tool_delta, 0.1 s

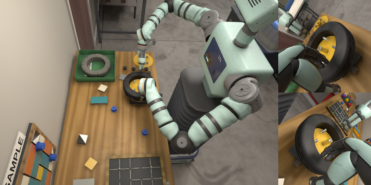R 84 861 786, -11 99 11, 3 12 -99, 46, tips 13 10 104, 20 68 105, 5 69 105. L 88 860 568, -11 99 -12, 3 -12 -99, 47, tips 13 -9 105, 20 -69 105, 6 -69 105. Base. Camera 1898, 7 83 56, 100 -9 0

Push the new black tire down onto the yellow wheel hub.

R501501512500501500501t500500500i500500500m499500500 L502500513499501500500t500500500i500500500m500501500 B500500500
